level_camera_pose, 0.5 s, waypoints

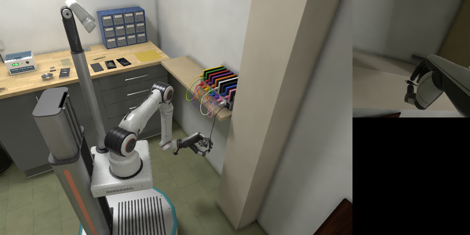R 215 1106 1069, 82 17 -55, 58 -32 75, 5, tips 24 48 155, 26 86 157, 9 62 105, -14 57 93, -30 55 84. Base. Camera 1728, -1 61 79, 100 1 0
R554776517582517445558468575005t500500500i500500500m500500500r500500500l500500500 B500500500

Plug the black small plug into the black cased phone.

R553776518582519446557468576005m500500499l500500499
